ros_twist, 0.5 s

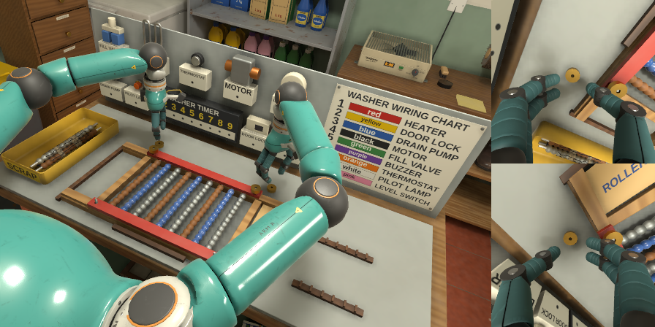R 629 -218 85, -1 0 -100, -86 52 1, 36, tips 0 -27 145, 12 26 146, -12 26 146. L 636 164 78, 1 0 -100, -87 -49 -1, 36, tips 0 27 145, 12 -26 147, -12 -26 146. Base. Camera -93 -379 710, 73 25 -64, 41 -91 11

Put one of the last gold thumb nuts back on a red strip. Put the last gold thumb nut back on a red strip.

right_twist: {linear: {x: 0.008, y: -0.003, z: -0.016}, angular: {x: 0.00, y: 0.00, z: 0.28}}
right_gripper: {position: 0.036}
right_thumb: {thumb_x: 0.000, thumb_y: 0.000, thumb_z: 0.000}
right_index: {index_x: 0.000, index_y: 0.000, index_z: 0.000}
right_middle: {middle_x: 0.000, middle_y: 0.000, middle_z: 0.000}
left_twist: {linear: {x: 0.001, y: -0.001, z: -0.001}, angular: {x: 0.00, y: 0.00, z: 0.01}}
left_gripper: {position: 0.036}
left_thumb: {thumb_x: 0.000, thumb_y: 0.000, thumb_z: 0.000}
left_index: {index_x: 0.000, index_y: 0.000, index_z: 0.000}
left_middle: {middle_x: 0.000, middle_y: 0.000, middle_z: 0.000}
cmd_vel: {linear: {x: 0.000, y: 0.000}, angular: {z: 0.000}}
